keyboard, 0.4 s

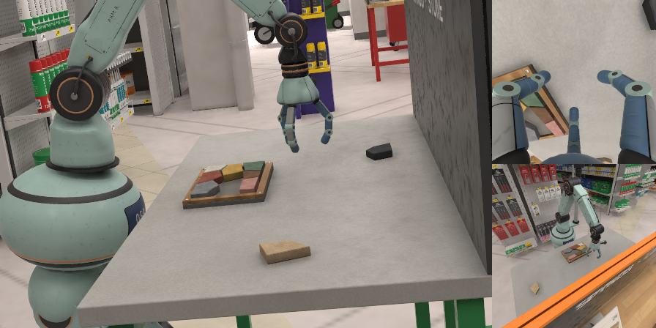R 76 413 1816, -1 100 0, 57 0 -82, 81, tips 0 -49 146, 42 24 146, -41 24 146. Base. Camera 485, -3 24 97, 99 13 0

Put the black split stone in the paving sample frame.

> d106 f11 w32 q10
